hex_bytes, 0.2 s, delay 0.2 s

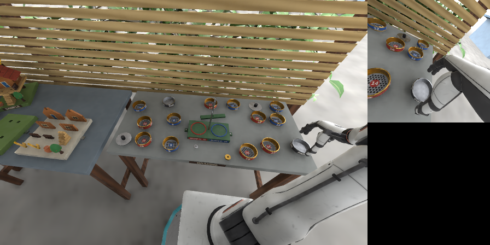R 658 661 409, -9 99 4, 36 0 93, 122, tips 21 -5 177, 33 138 178, 9 138 178, -14 57 94, -30 55 85. Base. Camera 736, 0 77 63, 100 0 0

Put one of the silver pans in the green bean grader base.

7DB7FC8F280080080031B8038258017FF7E38018007E9800800800800800800800800800800
